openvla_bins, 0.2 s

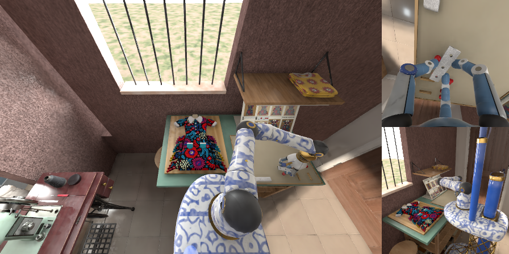R 585 254 783, 2 62 78, 25 -76 60, 29, tips 0 -24 147, 19 11 147, -18 11 147. Base. Head 0 52. Camera 829, 0 -62 -78

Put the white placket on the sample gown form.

87 115 134 128 143 145 25 128 128 128 128 128 128 128 128 128 128 128 128 128 128
